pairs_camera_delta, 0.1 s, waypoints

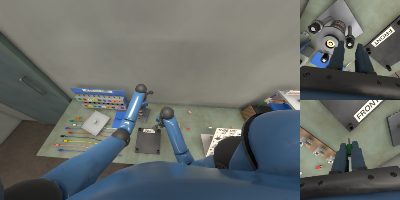R 89 191 760, -4 52 85, -81 -52 28, 13. L -58 61 840, 0 59 81, 45 72 -53, 26. Base. Camera 901, 0 -59 -81

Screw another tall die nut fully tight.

R: position x=+1 y=+0 z=+0 rotation rx=-0.3 ry=-0.3 rz=-0.7 grip=-13 | L: position x=+0 y=+8 z=+12 rotation rx=-0.1 ry=+4.8 rz=+6.6 | base forward=+0 left=+0 turn_left=+0.0
